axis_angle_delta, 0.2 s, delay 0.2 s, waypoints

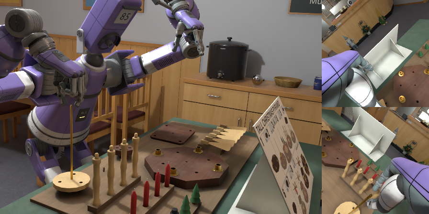R 444 -322 270, -3 6 -100, 86 51 0, 10, tips 15 29 125, 16 64 126, 6 44 74, -10 40 66. L 472 124 396, 0 0 -100, -100 0 0, 72, tips 15 12 123, 16 -106 124, 6 -44 74, -10 -40 66. Base. Camera 1173 -797 485, -64 73 -25, 74 67 6

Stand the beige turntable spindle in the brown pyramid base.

right position: -0.2 0.3 -4.2; rotation: -0.03 0.14 0.99 0.9; gripper: 1.0; thumb: 0.0 0.0 0.0; index: 0.0 0.0 0.0; middle: 0.1 0.0 0.0; ring: 0.0 0.0 0.0
left position: 0.0 0.0 0.0; rotation: 0.19 -0.96 0.20 0.1; gripper: 7.1; thumb: 0.0 0.0 0.0; index: 0.0 0.0 0.0; middle: 0.0 0.0 0.0; ring: 0.0 0.0 0.0
base: 0.0 0.0 0.0
